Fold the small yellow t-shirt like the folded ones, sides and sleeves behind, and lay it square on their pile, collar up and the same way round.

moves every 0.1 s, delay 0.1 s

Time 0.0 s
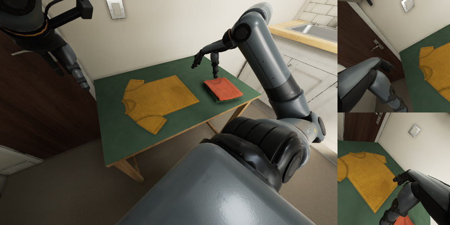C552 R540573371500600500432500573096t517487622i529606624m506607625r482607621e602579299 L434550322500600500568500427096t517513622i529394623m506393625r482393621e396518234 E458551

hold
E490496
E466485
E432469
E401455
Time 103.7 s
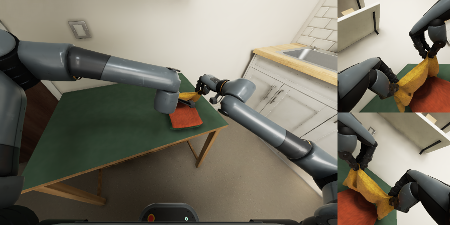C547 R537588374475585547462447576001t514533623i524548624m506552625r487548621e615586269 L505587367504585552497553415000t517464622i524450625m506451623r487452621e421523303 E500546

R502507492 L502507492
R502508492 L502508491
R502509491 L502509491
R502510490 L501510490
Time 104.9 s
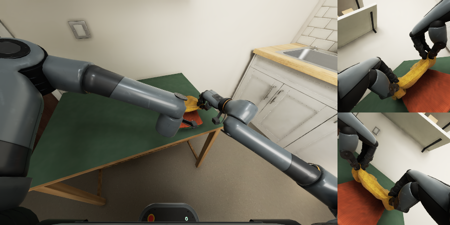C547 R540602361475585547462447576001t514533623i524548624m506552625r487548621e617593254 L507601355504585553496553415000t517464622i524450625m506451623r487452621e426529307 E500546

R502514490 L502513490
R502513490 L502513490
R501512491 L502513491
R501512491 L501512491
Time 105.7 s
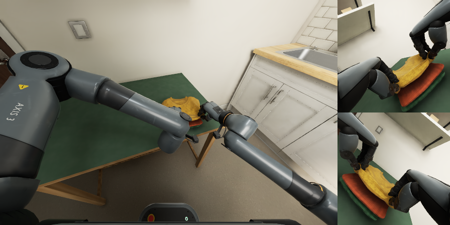C547 R541612354475585547462447576001t514533623i524548624m506552625r487548621e616597243 L509611347504585553496553415000t517464622i524450625m506451623r487452621e431536310 E500546

R501507495 L501507496
L500504497
hold
hold
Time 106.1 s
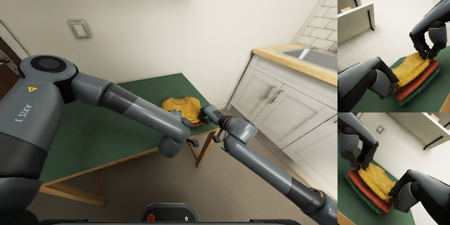C547 R541615352475585547462447576001t514533623i524548624m506552625r487548621e615599240 L509614345504585553496553415000t517464622i524450625m506451623r487452621e433537311 E500546

hold
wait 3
R500501499499500499500t506526491i499484492e502496501 L500499499499499500500t503478491m500505497
R500501498t505517495i499493497m500497497r500506501e503495501 Lt502486495i499509496m500498499r499494501
R501500497499501500500t503500500i501512502m500511500r499516501 L501500498499500499500t500503500i501489501m500489500r499485501
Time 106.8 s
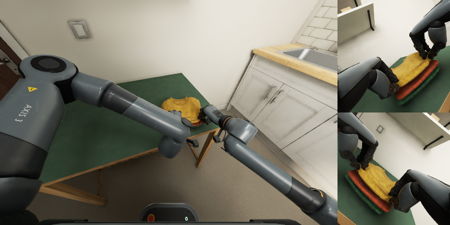C547 R541616352476586546462448577001t514533623i524549624m506553625r487548621e616598240 L509614345504585552497552415000t517464622i524450625m506451623r487452621e433538311 E500546

R501500497498501500500t503488501i502521501m500515500r498523500 L501500497498500499500t500515502i502480501m500478502r498477500
R500500497498500500500t502485501i502521500m500519500r498520500 L501499496t500518501i502480500m500481501r498483499
R500500497498499500500i501515499m500513499r499510499 L501500496498500500500t500514501i501485499m500486501r499492499
R500500496498500500500i501508499m500507499r500504499 L501500497498500500500t500506500r499494500
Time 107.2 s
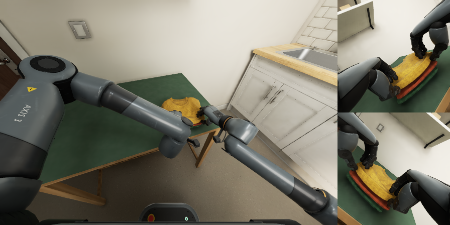C547 R542616351476586544463450578025t517525624i525566626m506567625r485570622e617597240 L510614344504586550497551414025t517475623i525434625m506432625r486432621e433538311 E500546

R500499496498500499500t500499500i500503500m500502500 L501500497498500500500t500501500
R500499497i500501500 L501500497498500500500
R500499498499500500500 L501500497
R501500497498500500500 L500500498499500499500
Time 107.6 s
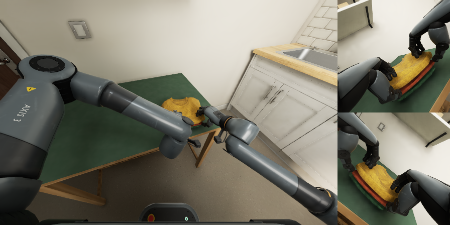C547 R542616349477588542462452579037t517520624i526574625m506574625r485573621e618595240 L510615342504588548497548412037t517480623i526427624m506427625r485427621e432537311 E500546

L500500498
L500499499499500500500
hold
hold
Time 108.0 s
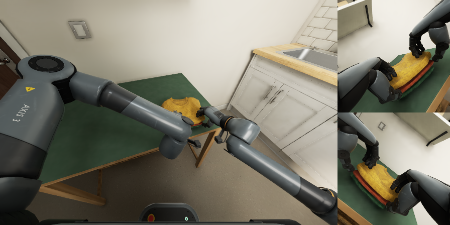C547 R542616348477589540462454580037t517520624i526573625m506574625r485573621e619594240 L510614342505588546498547412037t517480623i526427624m506427625r485426621e432537311 E500546

L500500500
R500499499 L500500499
R500496493 L501497494
R502493488 L503493488
R503491487 L503490487
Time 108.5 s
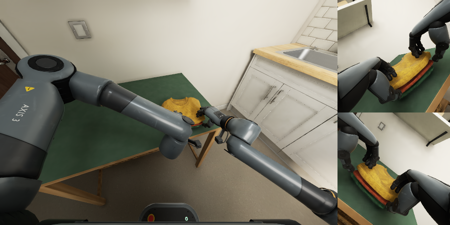C547 R542615347477589540462454580037t517520624i526573625m506574625r485573621e619593239 L510614341505589546498546411037t517480623i526427624m506427625r485426621e432537311 E500546

R502490489 L502490489
R501489496498499499500 L499488495498501500500
R502487502496499498500 L496487500496502501500
R503484506496499497500 L493485504494502501500
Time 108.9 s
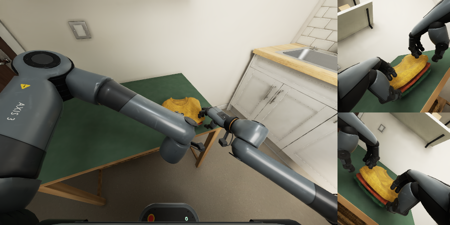C547 R543611343477589539461455580037t517520624i526573625m506574625r485573621e621589237 L511609336505589545497546411037t517480623i526427624m506427625r485426621e432534310 E500546

R504482509496498496500 L491483505494502502500
R505480512495498496500 L489481507494502502500
R507481514495498497500 L488482509493502502500
R508481517495498497500 L487483511493502502500
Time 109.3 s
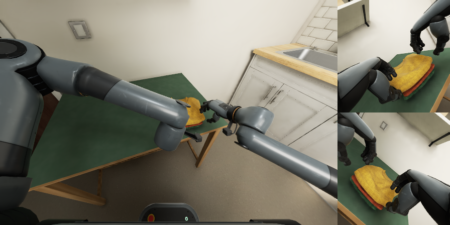C547 R545603347482593532456463582037t517520624i526573625m506574625r485573621e626574247 L507602338504593536493536407037t517480623i526427624m506427625r485426621e421527305 E500546

R509482519494498496500 L486485511493502501500
R508485519494498496500 L487487512493502501500
R507488519495498496500 L488490513493502501500
R507490519495498497500 L489493515494502501500
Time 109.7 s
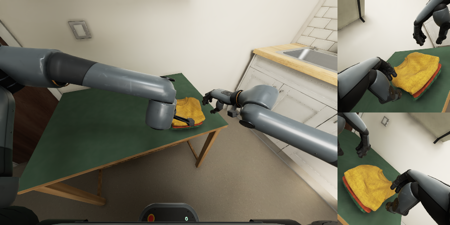C547 R549597354486596524452472583037t517520624i526573625m506574625r485573621e627566254 L502596342503596527490527404037t517480623i526427624m506427625r485426621e414524300 E500546

R507492519495499497500 L488494516494502501500
R506494520495499497500 L488495517494502501500
R504494521495499497500 L488495517495502501500
R504494521495499497500 L488496518495502501500
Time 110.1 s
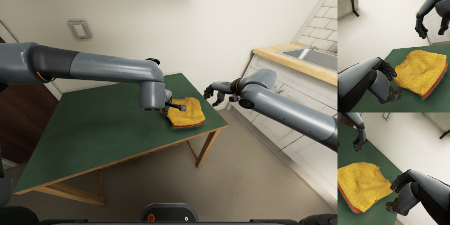C547 R552594362490598517449481584037t517520624i526573625m506574625r485573621e624564264 L497593349503598518486518403037t517480623i526427624m506427625r485426621e408524297 E500546

R505495521495499497500 L488496519495502501500
R504496521496499497500 L488497519495502501500
R503497520496499498500 L489497519495501501500
R503497519496499498500 L490498519496501501500
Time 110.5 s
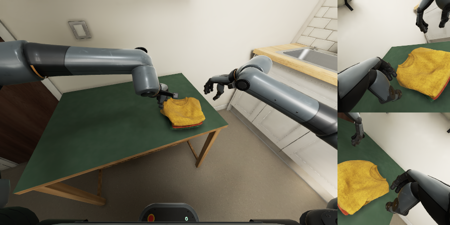C547 R554592371495599509447489584037t517520624i526573625m506574625r485573621e619565274 L492592356502599510483510402037t517480623i526427624m506427625r485426621e406525295 E500546

R503497519496499498500 L491498518496501500500
R503498518497500497500 L491499517496501500500
R502498517497500498500 L491499516497501501500
R502499515498499498500 L493499514498501501500
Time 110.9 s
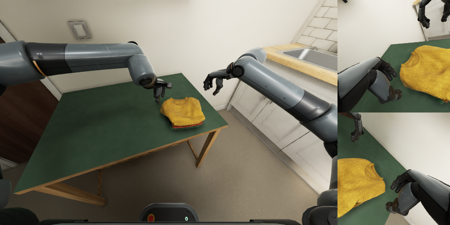C547 R555591380498600503446496584037t517520624i526573625m506574625r485573621e614565283 L487591364501600503482503402037t517480623i526427624m506427625r485426621e405527296 E500546

R502499512498499498500 L495499512498501500500
R502500507 L497500507
hold
L500500500500500500500
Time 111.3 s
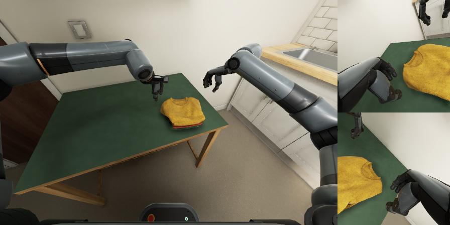C547 R556590385500600500445501583037t517520624i526573625m506574625r485573621e610565288 L485591369501600500480500402037t517480623i526427624m506427625r485426621e406528296 E500546

hold
hold
hold
hold
B500500504
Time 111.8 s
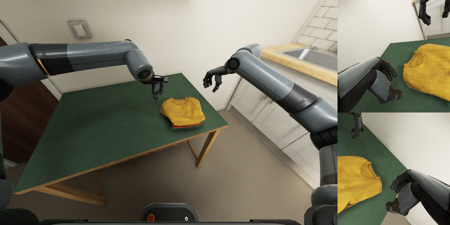C547 R556591385500600500445500583037t517520624i526573625m506574625r485573621e610565288 L485591369501600500480500402037t517480623i526427624m506427625r485426621e406529296 E500546

B500500515
B500500532
R497500501 L497500500 B500500548
B500500560
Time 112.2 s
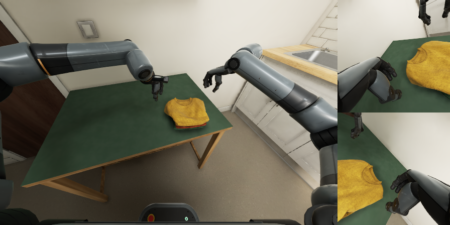C547 R556591385500600500445500583037t517520624i526573625m506574625r485573621e611565286 L485591369500600500480500402037t517480623i526427624m506427625r485426621e406529298 E500546

R497499500 L497500499 B500500568
B500500571
B500500570
B500500566
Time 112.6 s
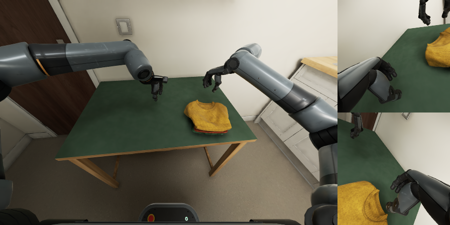C547 R556590385500600500445500583037t517520624i526573625m506574625r485573621e611565286 L485591369501600500480500402037t517480623i526427624m506427625r485426621e407529299 E500546

L500500500 B500500558
B500500546
B500500531
R502500499 L502499500 B500500515
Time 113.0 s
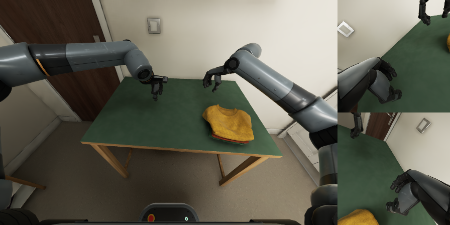C547 R556590385501600500445501583037t517520624i526573625m506574625r485573621e611565287 L485591369501600500480500402037t517480623i526427624m506427625r485426621e407529297 E500546

R503500499 L503499500 B505500503
B518500498
B533500498
L500504505 B545500499
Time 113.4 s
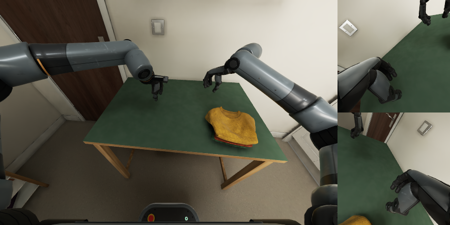C546 R556590385500600501445500583037t517520624i526573625m506574625r485573621e610565289 L485590370501600501480501402037t517480623i526427624m506427625r485426621e405529296 E500546

B552500500
B554500500
B549500500
B540500500
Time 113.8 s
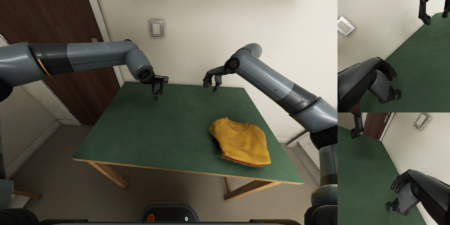C547 R556591385500600500445500583037t517520624i526573625m506574625r485573621e610565285 L485591369501600500480500402037t517480623i526427624m506427625r485426621e406529293 E500546

B526500500
B511500499
B501500492
B499500478
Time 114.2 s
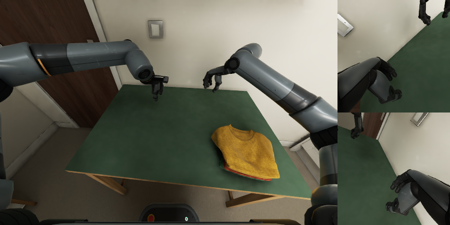C547 R556591384500600499445501583037t517520624i526573625m506574625r485573621e610565288 L485591369501600500480500402037t517480623i526427624m506427625r485426621e406528295 E500546

R502499498 B500500461
L503501502 B500500446
R503502502 B500500436
R502499499 B500500430
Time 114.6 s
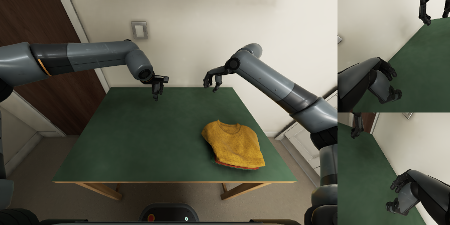C547 R556591385501600500445501583037t517520624i526573625m506574625r485573621e608565290 L485591369501600500480500402037t517480623i526427624m506427625r485426621e404529294 E500546

B500500428
R500499498 B500500429
L500501500 B500500434
B500500442
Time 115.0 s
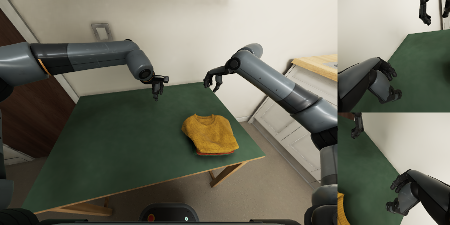C547 R557590385500600500445500583037t517520624i526573625m506574625r485573621e608565291 L485590369501600500480500402037t517480623i526427624m506427625r485426621e404529294 E500546

R499500500 B500500454
L498499499 B500500468
R498499500 B500500484
R497499501 L497500500
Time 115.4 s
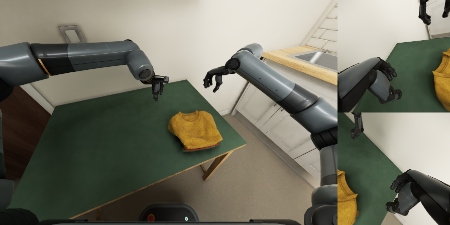C547 R556591385500600500445500583037t517520624i526573625m506574625r485573621e609565289 L485591369500600500480500402037t517480623i526427624m506427625r485426621e405529296 E500546

hold
hold
hold
hold
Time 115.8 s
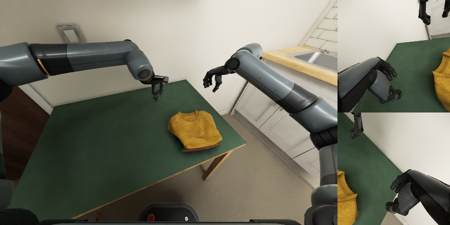C547 R556590385500600500445500583037t517520624i526573625m506574625r485573621e610565288 L485591369501600500480500402037t517480623i526427624m506427625r485426621e406529297 E500546

hold
hold
R499501500498501500500t500497500i500503500m500503500r500503500 L500501500498499499500t500503500i500497500m500497500r500497500
R499502500496502500500 L502502501496498498500
R498502501494502500500 L502503502495497497500
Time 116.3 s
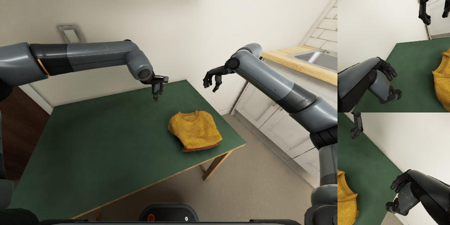C547 R556591385500600499445501584038t517520624i526574625m506574625r485574621e610565289 L485591369501600499481499402038t517480623i526426624m506426625r485426621e406529297 E500546

R498502502493502501500 L502503502494497497500
R498503502492503501500 L502503502493496497500
R497504501492503500500 L502503502492496497500
R497504501492504500500 L503504502492496496500
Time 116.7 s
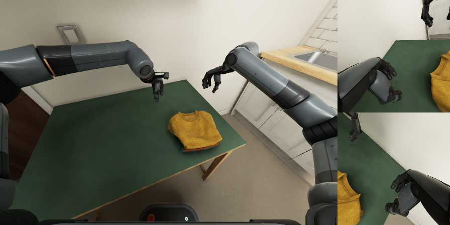C547 R555592385499599488448510585042t517518624i526576625m506577625r485576621e606564292 L486592369506599490485491401043t517483623i526424624m506424625r485424621e407531298 E500546

R497504501491504500500 L503504502492495496500
R497505501490504500500 L503505502491495496500
R497505502490504501500 L503505502491495496500
R497505502489504501500 L503505503490494495500
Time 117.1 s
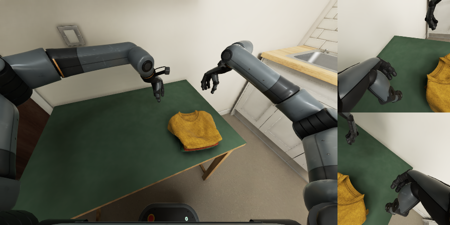C547 R554594385499597475453521586042t517518624i526576625m506577625r485576621e601563297 L488594370513597478491479403043t517483623i526424624m506424625r485423621e410534301 E500546

R497505501489504500500 L503505503490494495500
R497505501489504500500 L503506502490495495500
R497505501489504501500 L503506502491495495500
R497505502490504501500 L503506502491495496500
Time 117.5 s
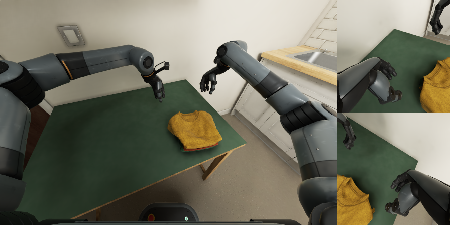C547 R553596385496591459458535584042t517518624i526576625m506577625r485576621e595562302 L490596371522591465497465406043t517483623i526424624m506424625r485423621e412538303 E500546

R497505501490504500500 L503505502490495496500
R498505501490504500500 L503505502491495496500
R498505501491504500500 L503505502491495496500
R497505501491503500500 L502504502492495496500
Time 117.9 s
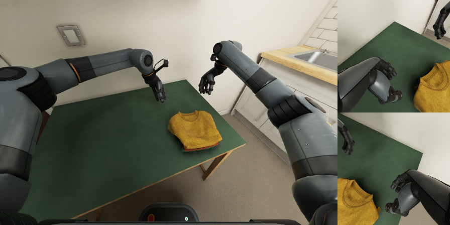C547 R551598385492584446463548580042t517518624i526576625m506577625r485576621e587560307 L491598371531584455501452412043t517483623i526424624m506424625r485423621e415542306 E500546

R497504501491503500500 L503505501493496496500
R498504501492503500500 L502504501493496497500
R498504501494503500500 L502503501493496497500
R499503501495502500500 L502503501495497497500
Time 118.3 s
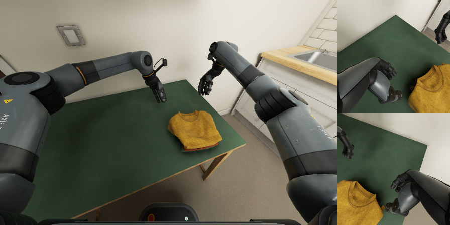C547 R550600386489576436467558574042t517518624i526576625m506577625r485576621e578558311 L493600372539576448504442418043t517483623i526424624m506424625r485423621e418545307 E500546

R499502500495502500500 L501503500496498498500
L501502500497498499500
hold
R501500500500500500500 L500500500500500500500
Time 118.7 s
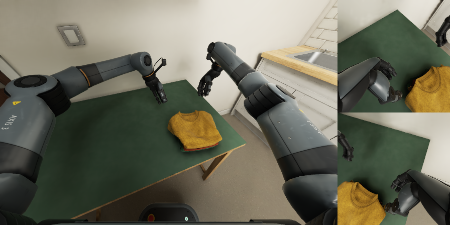C547 R550601386487571431469563571042t517518624i526576625m506577625r485576621e571556313 L493601372543571444505437423043t517483623i526424624m506424625r485423621e419547308 E500546

hold
hold
hold
hold
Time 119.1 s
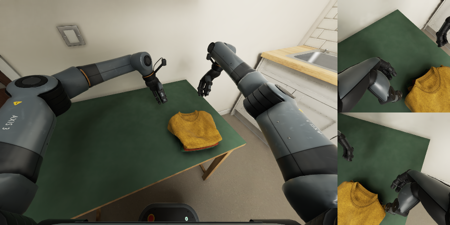C547 R550601386487571431469563571042t517518624i526576625m506577625r485576621e570555313 L493601372543571444505437423043t517483623i526424624m506424625r485423621e419548308 E500546

R500502498 L501501497500500499500
R501504496500501500500 L502503495500499498500
R502505494 L503505495500498498500
R501505493500502500500 L504505494500498497500
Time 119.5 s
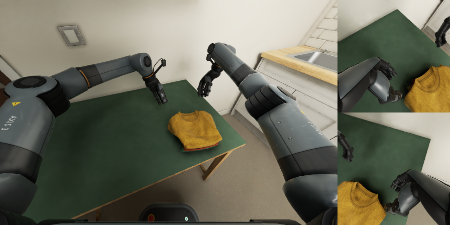C547 R550602385487571431470563571042t517518624i526576625m506577625r485576621e573557312 L494601371545570445504437423043t517483623i526424624m506424625r485423621e418548308 E500546

R501507493499502499500 L504506492500498497500
R501508492499502499500 L503506492500498497500
R501508491 L503507492500498496500
R502509490500502500500 L504508491500497496500
